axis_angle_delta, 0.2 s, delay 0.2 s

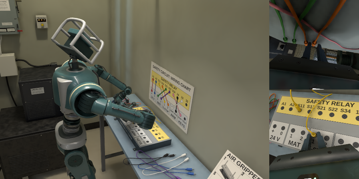R 401 23 921, 56 26 -79, 42 -91 0, 21. L 339 384 870, -71 21 -67, -27 -96 -1, 21. Base. Camera -130 -1184 1774, 37 83 -42, 92 -39 3

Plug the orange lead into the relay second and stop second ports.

left position: 0.0 0.0 -0.3; rotation: -0.28 -0.96 -0.08 0.1
base: 0.0 0.0 0.0
